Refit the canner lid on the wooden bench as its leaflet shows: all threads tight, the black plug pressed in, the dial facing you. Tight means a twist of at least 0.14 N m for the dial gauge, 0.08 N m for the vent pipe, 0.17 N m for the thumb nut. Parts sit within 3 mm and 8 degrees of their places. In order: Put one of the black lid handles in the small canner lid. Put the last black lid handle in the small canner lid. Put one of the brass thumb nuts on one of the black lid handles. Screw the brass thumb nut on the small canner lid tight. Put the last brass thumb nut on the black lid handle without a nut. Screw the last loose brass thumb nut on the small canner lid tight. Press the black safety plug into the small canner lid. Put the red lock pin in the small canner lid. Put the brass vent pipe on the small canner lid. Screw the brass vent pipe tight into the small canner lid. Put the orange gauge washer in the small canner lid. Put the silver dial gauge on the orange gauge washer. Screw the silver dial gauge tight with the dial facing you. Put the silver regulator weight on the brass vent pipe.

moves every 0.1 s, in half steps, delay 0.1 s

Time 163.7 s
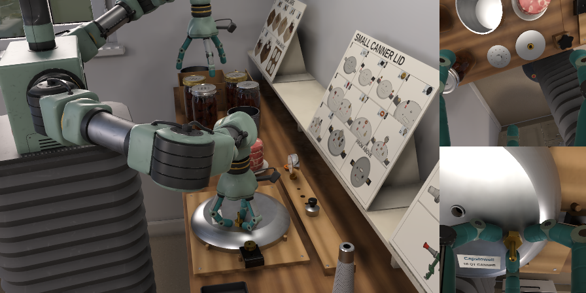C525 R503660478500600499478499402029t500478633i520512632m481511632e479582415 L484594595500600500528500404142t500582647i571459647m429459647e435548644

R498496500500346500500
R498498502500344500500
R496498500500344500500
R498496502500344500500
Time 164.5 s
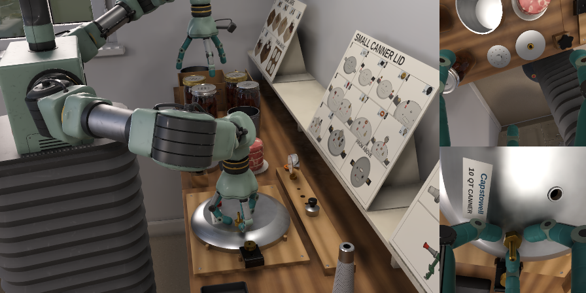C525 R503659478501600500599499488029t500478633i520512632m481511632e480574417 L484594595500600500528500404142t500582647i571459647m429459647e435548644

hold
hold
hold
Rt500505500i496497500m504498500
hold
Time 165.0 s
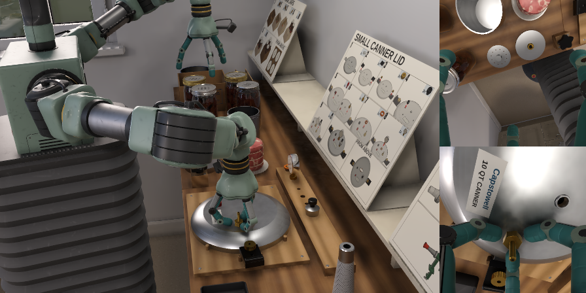C525 R503660478501600500600499498029t500478633i519512632m481511632e481574417 L484594595500600500528500404142t500582647i571459647m429459647e435548644

Rt500505500m504498500
Rt500504500i496498500m504498500
Rt500503500i496498500m504498500
Rt500498500i496498500m504497500
R498496500500524500500t500501499i498499499m502498498
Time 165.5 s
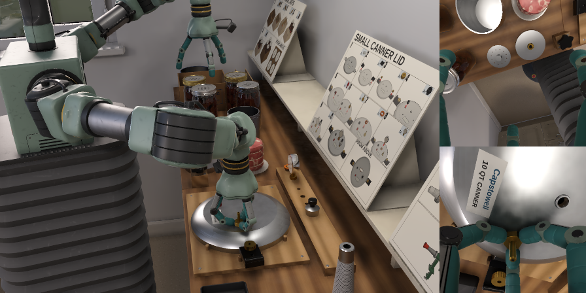C525 R503660478501600500600499498018t500484633i515509633m485509633e481574417 L484594595500600500528500404142t500582647i571459647m429459647e435548644

R498498500500568500500t500505496i494496495m507496494
R496498500500610500500t500510494i490494492m511494491
R496498500500634500500i489494491m512493491
R496496500500642500500i489494492
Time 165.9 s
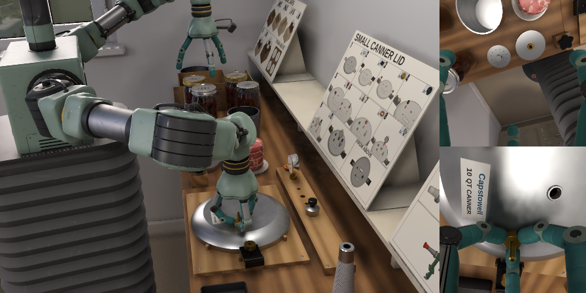C525 R503660478500600500596500470016t500484632i514508632m486508632e480575417 L484594595500600500528500404142t500582647i571459647m429459647e435548644

R498496500500644500500
R498496500500644500500
R498496500500644500500e500516500
R498496500500644500500
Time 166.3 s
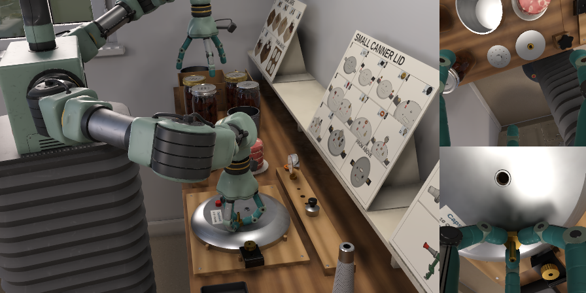C525 R503660478500600500546500411015t500484632i513508632m486508632e480579415 L484594595500600500528500404142t500582647i571459647m429459647e435548644

R496496500500644500500
R496496502498644500500
R496496502498644500500
R496496502498644500500
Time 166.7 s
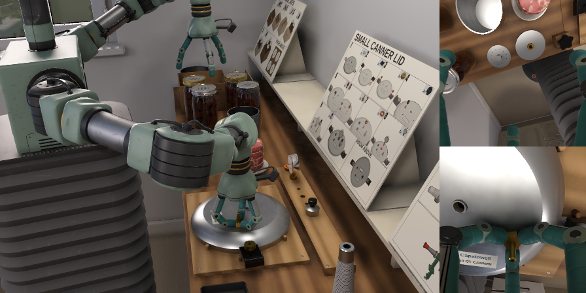C525 R503660478499600500468500405015t500484632i513508632m486508632e479582415 L484594595500600500528500404142t500582647i571459647m429459647e435548644

R496496500500644498500
R496496500500644498500
R498496500500644500500
R498496502500644500500e500516502
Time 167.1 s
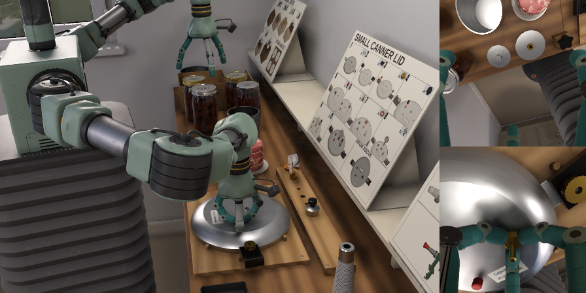C525 R503660478500600500409500458015t500484632i513508632m486507632e478586414 L484594595500600500528500404142t500582647i571459647m429459647e435548644

R498496502500644500500
R498496502500644500500
R498496502500644500500
R498496502500644500500
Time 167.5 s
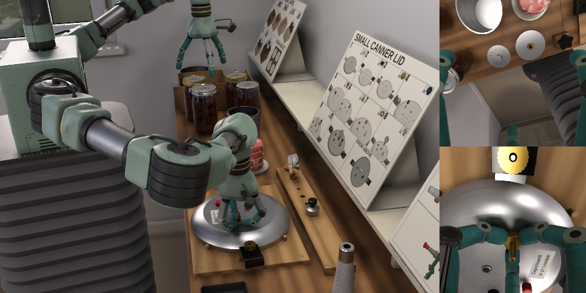C525 R503660478500600500407499536015t500485632i513508632m486507632e477589413 L484594595500600500528500404142t500582647i571459647m429459647e435548644

R498496502500644500500i490492492
R498496502500644500500
R498496500500644500500
R498496500500644500500
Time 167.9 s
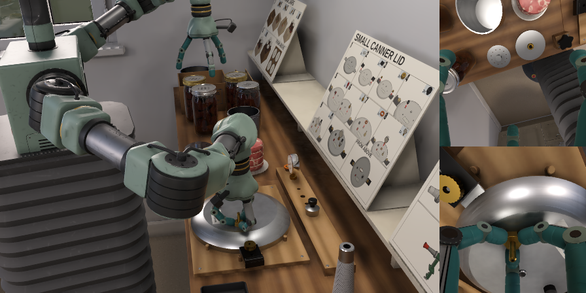C525 R503660478500600501461499592015t500484632i513508632m486507632e476594413 L484594595500600500528500404142t500582647i571459647m429459647e435548644

R498496500500644500500
R498496500500620500500e498518502
R498496500500578500500
hold
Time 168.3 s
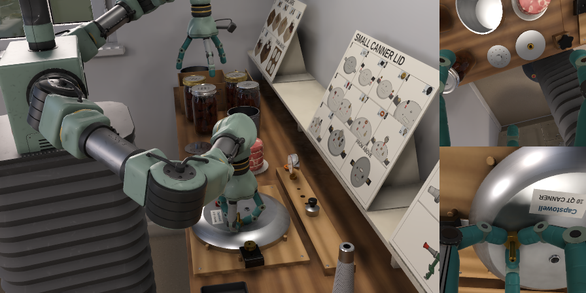C525 R503660478500600501538499592015t500484632i513508632m486507632e475598413 L484594595500600500528500404142t500582647i571459647m429459647e435548644

Rt500506496i492493493m510495493
Rt500505498i493494495m508496495
hold
Rt500504498i495496496m506497496
R498496500500496500500t500501499i498499499m502499499
R498496500500484500500t500499500i500501500m499500500
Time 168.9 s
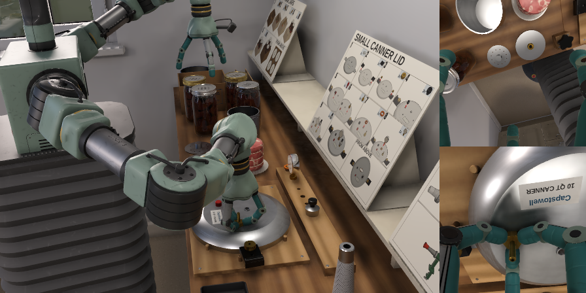C525 R503660478500600500552499585016t500484632i514507632m486508632e475598413 L484594595500600500528500404142t500582647i571459647m429459647e435548644

R498496500500446500500t500498500i502501500m498501500
R498498500500404500500t500497500i503501500m497502500
R496498500500370500500t500496500i504502500m497502500
R496498500500356500500t500496500i504502500m497502500
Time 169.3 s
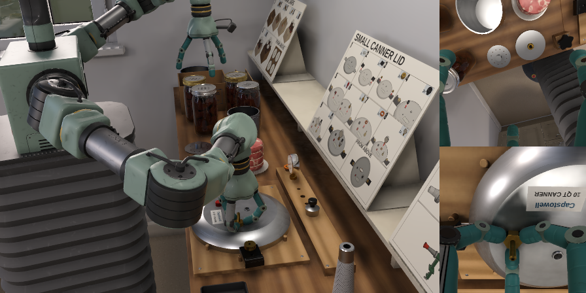C525 R503660478500600501531499595020t500482633i516509632m484508632e475597413 L484594595500600500528500404142t500582647i571459647m429459647e435548644

R496498500500352500500m497502500
R498496502500352500500
R498496502500352500500m499501500e511472505
R498496502500352500500
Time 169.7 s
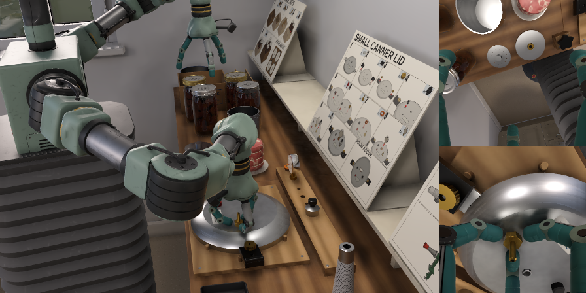C525 R503660478500600501453499588028t500478632i519511632m481511632e476593413 L484594595500600500528500404142t500582647i571459647m429459647e435548644

R496498500500352500500
R496498500500352500500
R496498500500352500500
R498496500500352500500
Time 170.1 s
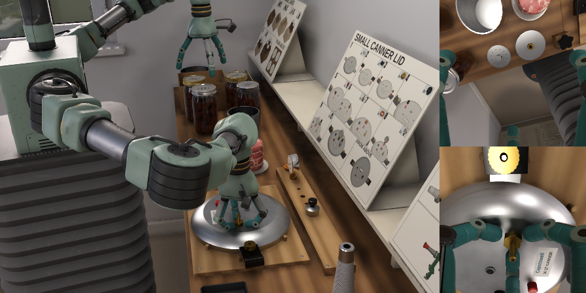C525 R503660478499600500403499525029t500478633i519511632m481511632e477589414 L484594595500600500528500404142t500582647i571459647m429459647e435548644

R498496500500352500500
R498496500500352500500e509470505
R498496502502352500500
R498496502502352500500
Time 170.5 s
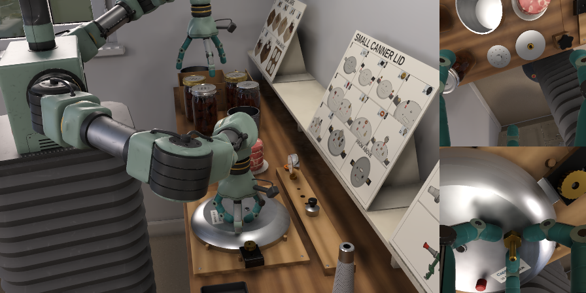C525 R503660478499600500416499446029t500478633i519511632m481511632e478586414 L484594595500600500528500404142t500582647i571459647m429459647e435548644

R498496500500352500500
R498496500500350500500
R496496500500350500500
R496498500500358500500
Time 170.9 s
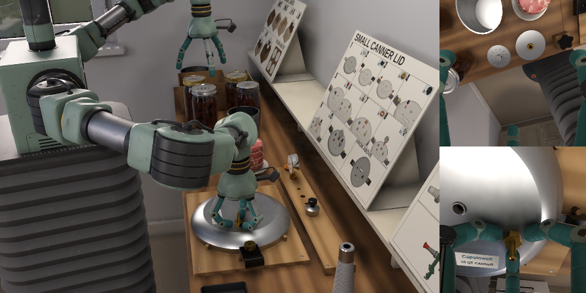C525 R503660478500600499483499401029t500478633i519511632m481511632e479581415 L484594595500600500528500404142t500582647i571459647m429459647e435548644

R498498500500398500500
hold
R498496500500480500500
hold
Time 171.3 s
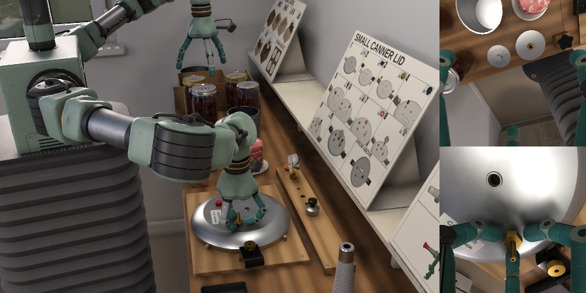C525 R503660478500600499546499411029t500478633i519511632m481511632e480579416 L484594595500600500528500404142t500582647i571459647m429459647e435548644

hold
hold
Rt500505500i496498500m504498500
hold
Rt500505500i496498500m504498500
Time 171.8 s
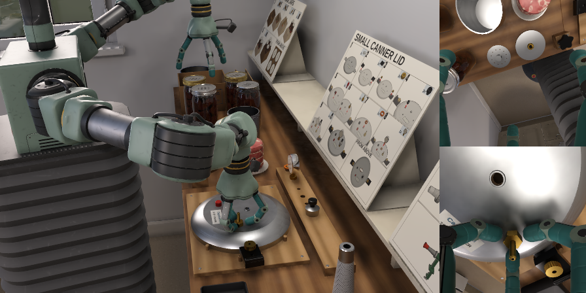C525 R503660478500600499548499412027t500479633i519511632m481511632e480579416 L484594595500600500528500404142t500582647i571459647m429459647e435548644

Rt500504500i496498500m504498500
Ri496498500m504498500
Rt500498500i496497500m504497500
R498498500500522500500t500502498i496498497m503498497
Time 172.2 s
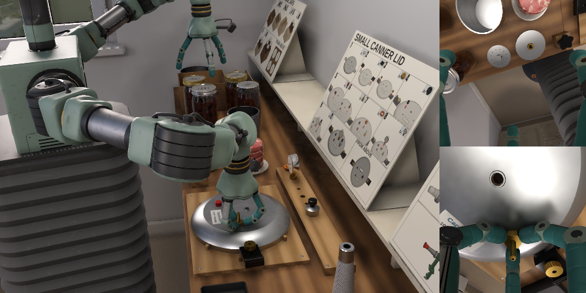C525 R503659478500600499548499412017t500484633i514509633m486508633e480579416 L484594595500600500528500404142t500582647i571459647m429459647e435548644

R498498500500562500500t500508495i490494492m510494492
R496498502500602500500t500513491i484491486m516491486
R496498502500624500500t500513491i483491486m517490486e500512498
R498496502500632498500
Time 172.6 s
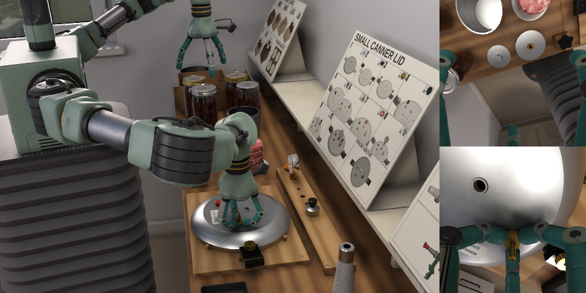C525 R503660478499600499515500401015t500484632i513508632m486507632e479580415 L484594595500600500528500404142t500582647i571459647m429459647e435548644

R498496500500634498500t500512492i484490487
R496496502500634498500m517491487
R498496502500634500500
R498496502500634500500
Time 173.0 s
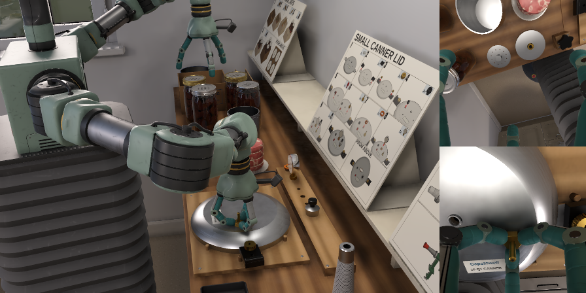C525 R503660478500600500444500417015t500485632i513508632m486507632e479583415 L484594595500600500528500404142t500582647i571459647m429459647e435548644

R498496500500636500500
R498496500500636500500
R498496500500634500500
R498496502500634500500
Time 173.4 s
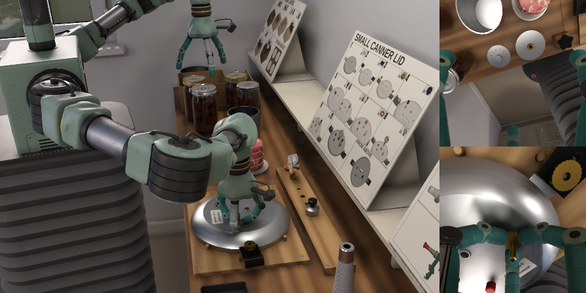C525 R503660478499600500402500478015t500485632i513508632m486507632e478587414 L484594595500600500528500404142t500582647i571459647m429459647e435548644

R498496502498634500500i485489486
R498496502500624500500e500514502
R498496502500604500500
R498496500500586500500
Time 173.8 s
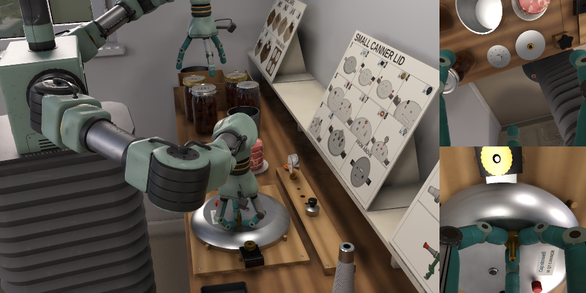C525 R503660478500600501412499548015t500485632i513508632m486507632e477590413 L484594595500600500528500404142t500582647i571459647m429459647e435548644

R498496500500574500500
R498496500500570500500
R498496500500570500500
R498496500500570500500
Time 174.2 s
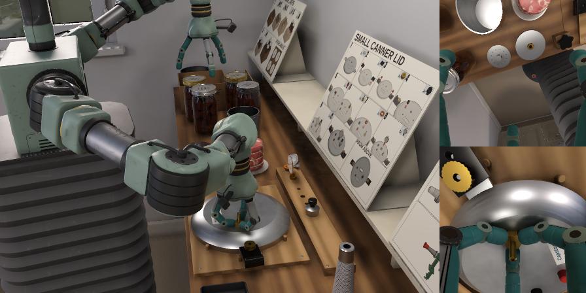C525 R503660478500600501440499580015t500485632i513508632m487508632e476592413 L484594595500600500528500404142t500582647i571459647m429459647e435548644

R498496500500570500500
R498496500500570500500
R496498500500570500500
R494498501500562500500
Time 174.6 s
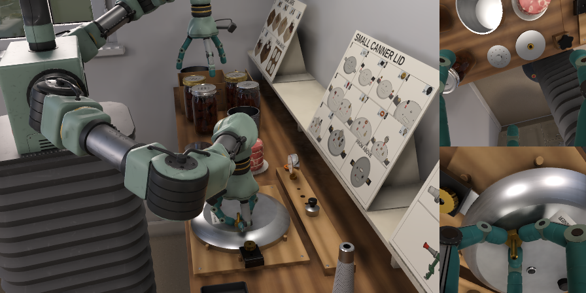C525 R503660479500600501475499597017t500484632i518506633m490510632e476594413 L484594595500600500528500404142t500582647i571459647m429459647e435548644

R496496500500496500500i478492485m512486487
hold
Ri475495484m509484487
hold
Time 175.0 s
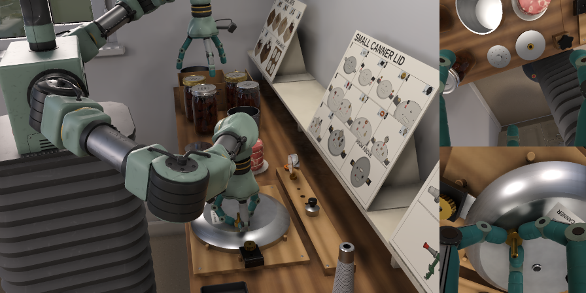C525 R503660479500600501479499598017t500484633i518506633m490510632e476595413 L484594595500600500528500404142t500582647i571459647m429459647e435548644

hold
Rt500511492i480494486m510488489
Rt500505497i491497495m504494496
R496494500t500499500i501500500m500500501
R496490500t500498500i502501500m498501500
R498476500t500496500i503502500m497502500
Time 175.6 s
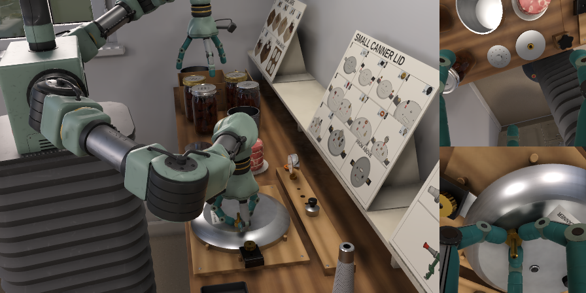C525 R503660479500600501477499597018t500483633i518506633m490510632e476594413 L484594595500600500528500404142t500582647i571459647m429459647e435548644

R498460500t500496500i504502500m496502499
R501436506t500491500i507506500m490504500
R502420518500496498500i504505500m490503501
R510418551500490498500i502505500m492501501
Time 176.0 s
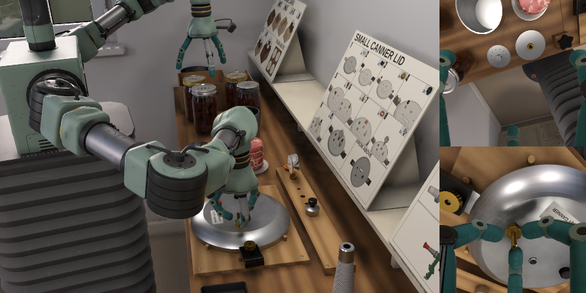C525 R503655478500600501478499598028t500478633i522508633m485513632e476592413 L484594595500600500528500404142t500582647i571459647m429459647e435548644

R518426589500482498500i499502500m496500500
R525438618500478498500i499501500
R531444633500476498500
R531448635500474496500
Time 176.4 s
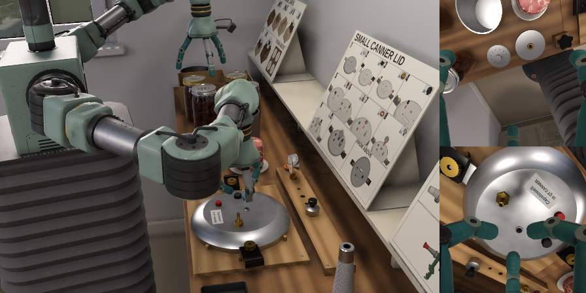C525 R506643489501600501471499596039t500472633i524513633m477514633e484588422 L484594595500600500528500404142t500582647i571459647m429459647e435548644

R529448636500474496500
R527448634500474496500
R529450636500474496500
R533458637500472496500
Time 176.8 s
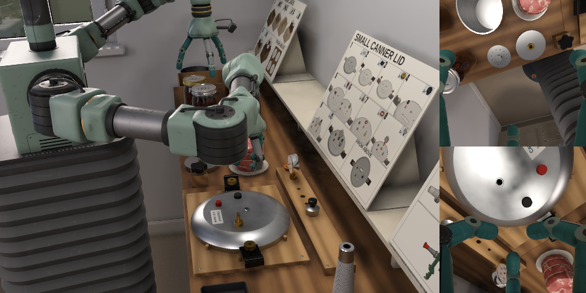C525 R511635511503600501457500590039t500472633i524513633m477514632e495583442 L484594595500600500528500404142t500582647i571459647m429459647e435548644

R537472637500470496500
R543500632500466496500
R548526628497462494500
R553554617499460494500
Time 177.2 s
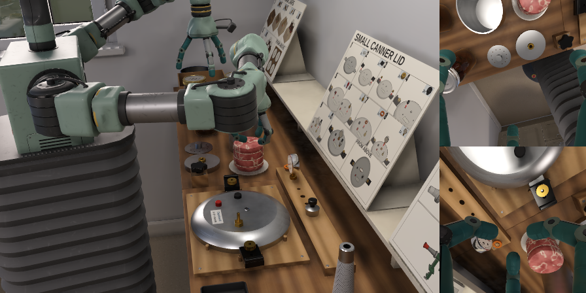C525 R517630534504600501443502582039t500472633i524513633m477514632e501578465 L484594595500600500528500404142t500582647i571459647m429459647e435548644

R554572607497458494500
R557586596500458496500
R562590584500460496500
R568586555500470496500
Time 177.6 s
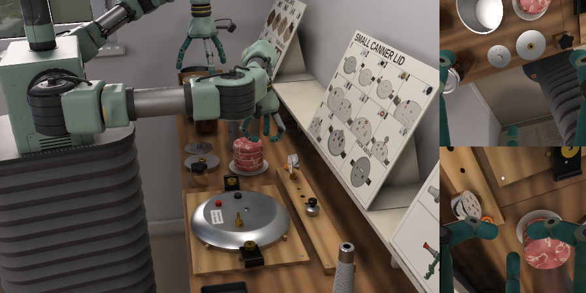C525 R525638550505600500428504569039t500472633i524513633m477514632e501581485 L484594595500600500528500404142t500582647i571459647m429459647e435548644

R571578522500480496500
R562560495
R546542483
R526524483
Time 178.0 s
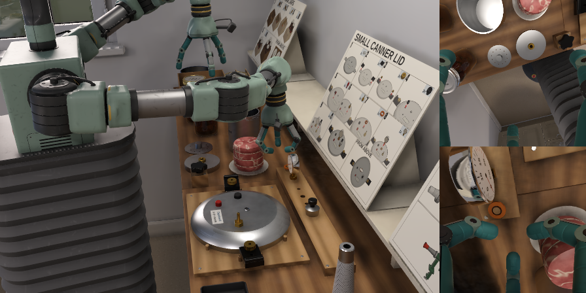C525 R537653560506600500417505556039t500472633i524513633m477514632e498588498 L484594595500600500528500404142t500582647i571459647m429459647e435548644

hold
hold
hold
hold
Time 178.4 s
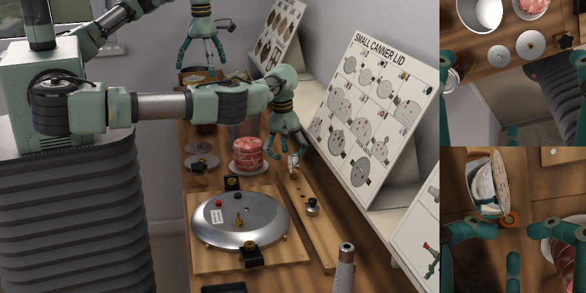C525 R541656558507600501417506555039t500472633i524513633m477514632e498590499 L484594595500600500528500404142t500582647i571459647m429459647e435548644

hold
hold
R497498494
hold
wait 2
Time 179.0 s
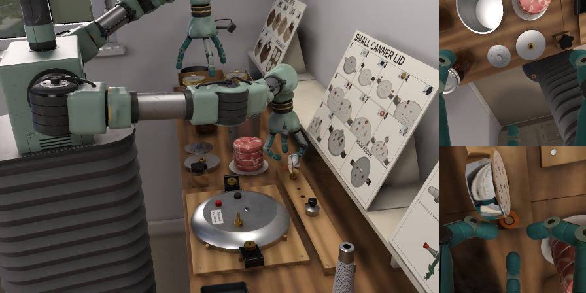C525 R541656558507600501417506555039t500472633i524513633m477514632e498590498 L484594595500600500528500404142t500582647i571459647m429459647e435548644

R489498495500488502500
R481498494498476504500
R475498493498464504500
R473500493498458504500
R479506492498456504500
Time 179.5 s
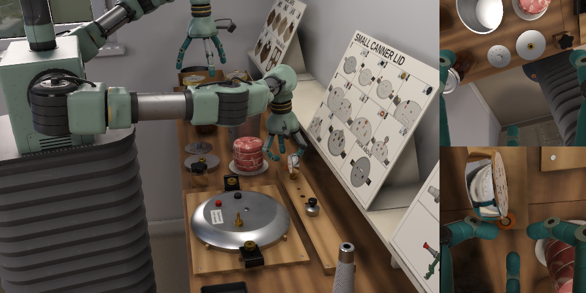C525 R539657557506600501412505547039t500472633i524513633m477514632e498590497 L484594595500600500528500404142t500582647i571459647m429459647e435548644

R491514491498458504500
R513524489498472502500
R529530489
R531532491
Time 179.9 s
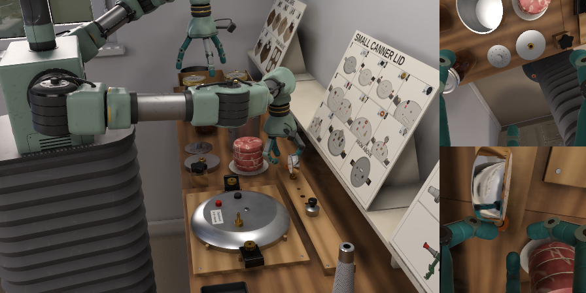C525 R538659556503600501403503525039t500472633i524513633m477514632e498591496 L484594595500600500528500404142t500582647i571459647m429459647e435548644

R525528493500498500500
R511518495
R504508496
hold
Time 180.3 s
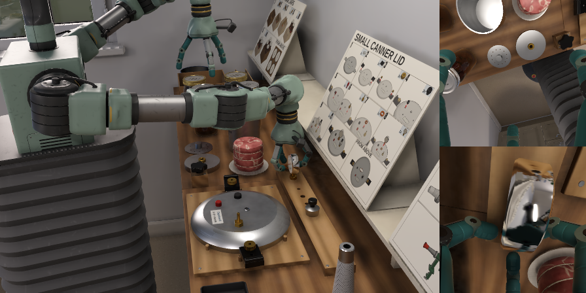C525 R542664555503600500403503523039t500472633i524513633m477514632e497594500 L484594595500600500528500404142t500582647i571459647m429459647e435548644

hold
hold
hold
Rt500506500i495498500m504497500
hold
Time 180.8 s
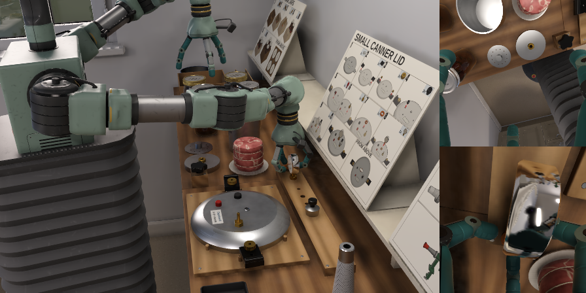C525 R543665555503600500403503523038t500473633i523513633m477514632e497594500 L484594595500600500528500404142t500582647i571459647m429459647e435548644

Ri495498500m504497500
Rt500503500i495497500m504497500
Rt500503500i495497500m504498500
Rt500503500i495497500m504498500
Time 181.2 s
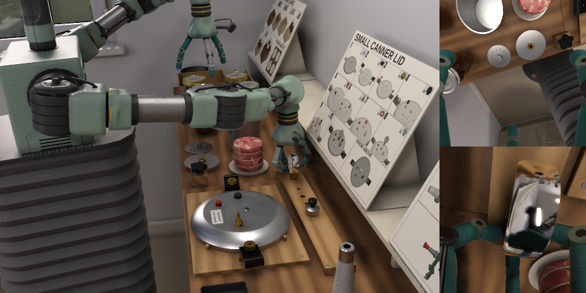C525 R543665555503600500403503523026t500479633i517510633m482510633e497594500 L484594595500600500528500404142t500582647i571459647m429459647e435548644

Rt500504500i498499500m502499500
Rt500501498i497498497m502499498
Rt500502497i495497495m505497496
Ri495497496
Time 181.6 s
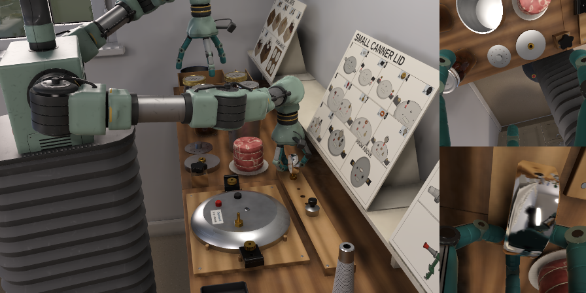C525 R543664555503600500403503523022t500481633i515509633m483510633e497594500 L484594595500600500528500404142t500582647i571459647m429459647e435548644

R496490498t500503499i495497498m506497498
R496476498i496498498m505497498
R484456502i496499499m504498499
R467438508t500502499m504498498
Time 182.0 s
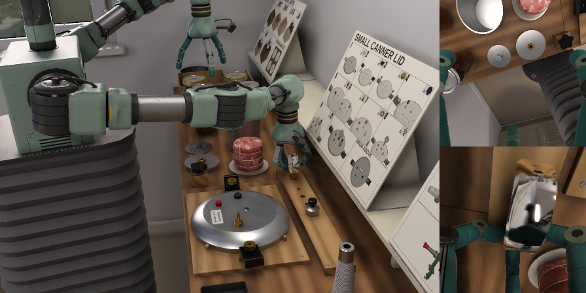C525 R543663555503600500403503523022t500480633i515508633m484509633e497593500 L484594595500600500528500404142t500582647i571459647m429459647e435548644

R446424500500506500500
R433418477500514500500i496498498m504497497
R428416446500524502500
R427418421500530502500t500503499m505497497
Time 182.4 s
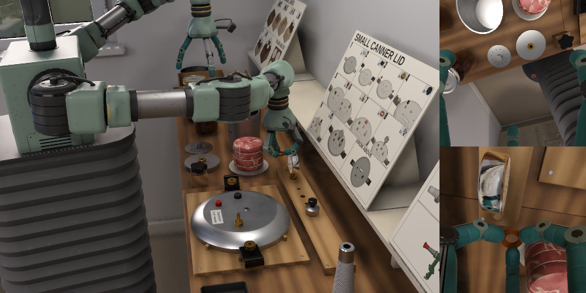C525 R535652555504600500404503527022t500480633i515509633m483509633e499587494 L484594595500600500528500404142t500582647i571459647m429459647e435548644

R429428403500534502500t500503498i495498497
R432440391500534502500m506497496
R437462380500532502500
R442482374500530502500
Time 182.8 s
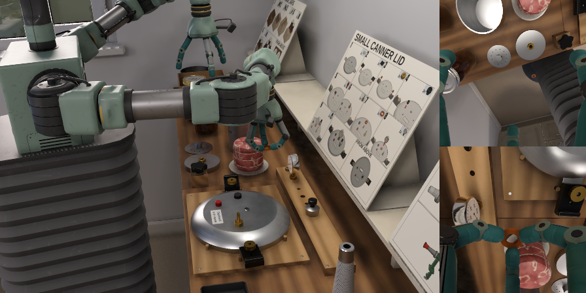C525 R524640540504600500410503544022t500480633i515508633m483509633e501580475 L484594595500600500528500404142t500582647i571459647m429459647e435548644

R447504369500528502500
R453518368500526502500
R455526368498524502500
R458530370498522502500t500502499i497499498m504497497
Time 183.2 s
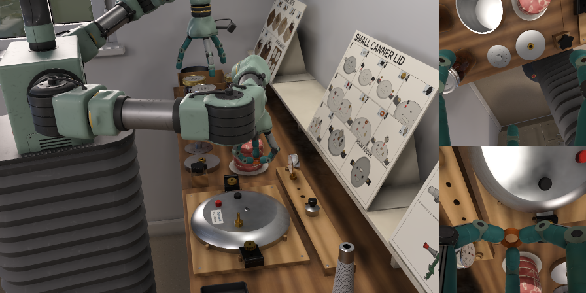C525 R516641519503600500418503557022t500480633i515508633m483509633e499581453 L484594595500600500528500404142t500582647i571459647m429459647e435548644

R460530376498522500500
R463528387498520500500
R470526413500516500500
R480528444
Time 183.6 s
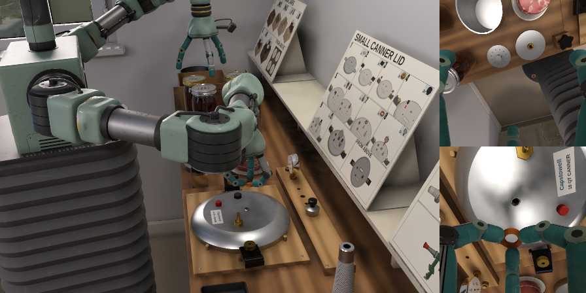C525 R510646499503600499426503567022t500480633i515508633m483509633e491584433 L484594595500600500528500404142t500582647i571459647m429459647e435548644

R489526473
R495516490
R498506498498500500500
hold
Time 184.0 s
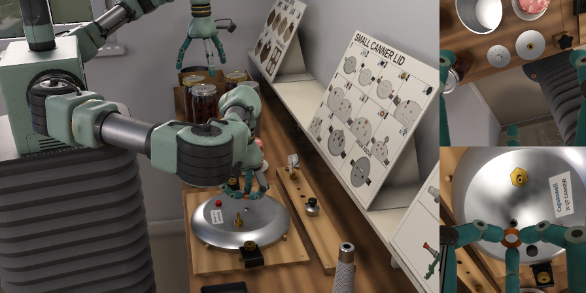C525 R508650494503600500427502569022t500480633i515508633m483509633e488587427 L484594595500600500528500404142t500582647i571459647m429459647e435548644

hold
hold
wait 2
R498496504
hold
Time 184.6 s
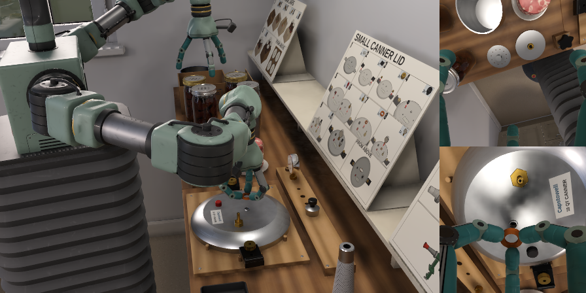C525 R508650494503600499427503569022t500480633i515508633m483509633e488587427 L484594595500600500528500404142t500582647i571459647m429459647e435548644

hold
R498498502
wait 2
R498500500
R496504500
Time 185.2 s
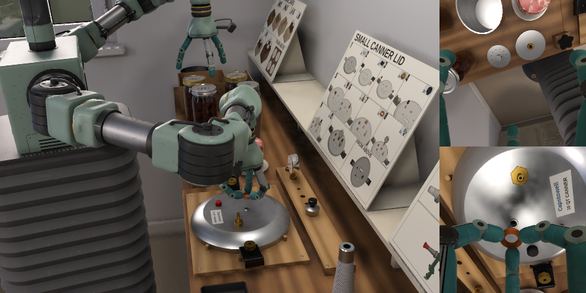C525 R508650495503600499427503569022t500480633i515508633m483509633e488587427 L484594595500600500528500404142t500582647i571459647m429459647e435548644

R496508500
R496512500
R496514500i498499500
R498514500
